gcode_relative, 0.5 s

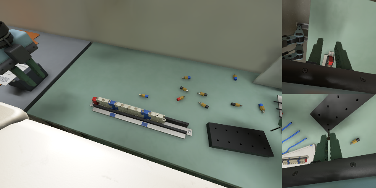R 425 -315 124, 1 0 -100, 35 94 1, 7. L 340 409 156, 0 0 -100, 100 -1 0, 26. Base. Head 17 54. Camera 189 21 434, 56 17 -81, 30 -95 0

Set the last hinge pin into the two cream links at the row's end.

T1 G91 G1 X-14.9 Y106.1 Z9.9 A0.3 B0.1 C0.0 S0.0
